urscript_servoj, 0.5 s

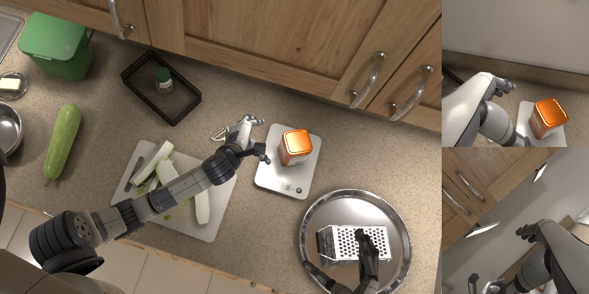R joints 29 26 -8 107 -98 53 -135, 498 -49 457, -1 99 -14, 99 3 13, 96, tips 15 -12 123, 21 106 124, 4 106 125, -13 107 122, -28 104 102. L joints 16 11 -2 102 164 73 -92, 557 274 225, 62 -21 -75, -32 -95 1, 96, tips 15 10 124, 21 -101 126, 4 -104 125, -13 -104 122, -27 -99 105. Torso joints 819. Camera 231 -29 1281, 19 30 -93, 89 -46 4
servoj([0.4993, 0.4594, -0.1360, 1.8659, -1.7059, 0.9181, -2.3577]) # right
rq_move(0) # right
set_thumb([0.015, -0.012, 0.123]) # right
set_index([0.021, 0.106, 0.124]) # right
set_middle([0.004, 0.106, 0.125]) # right
set_ring([-0.013, 0.107, 0.122]) # right
set_little([-0.028, 0.104, 0.102]) # right
servoj([0.2792, 0.1910, -0.0357, 1.7840, 2.8609, 1.2662, -1.6064]) # left
rq_move(0) # left
set_thumb([0.015, 0.010, 0.124]) # left
set_index([0.021, -0.101, 0.126]) # left
set_middle([0.004, -0.104, 0.125]) # left
set_ring([-0.013, -0.104, 0.122]) # left
set_little([-0.027, -0.099, 0.105]) # left
set_torso([0.819])

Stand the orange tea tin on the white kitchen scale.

halt
